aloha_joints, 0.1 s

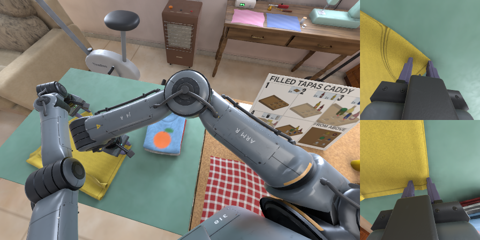R joints 99 -16 -111 70 -67 14 137, 455 154 815, 4 5 -100, 66 -75 -1, 35. L joints 67 5 -3 25 -5 -87 44, 747 301 816, 10 8 -99, 66 -75 0, 37. Torso joints 297. Camera 215 -28 1409, 38 -20 -90, -46 -89 0
[1.173, 0.079, -0.059, 0.442, -0.092, -1.511, 0.773, 0.40, 1.736, -0.284, -1.946, 1.225, -1.171, 0.249, 2.391, 0.37, 0.297]

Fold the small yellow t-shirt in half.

[1.176, 0.077, -0.065, 0.422, -0.090, -1.502, 0.773, 0.33, 1.732, -0.285, -1.949, 1.234, -1.169, 0.235, 2.400, 0.34, 0.297]
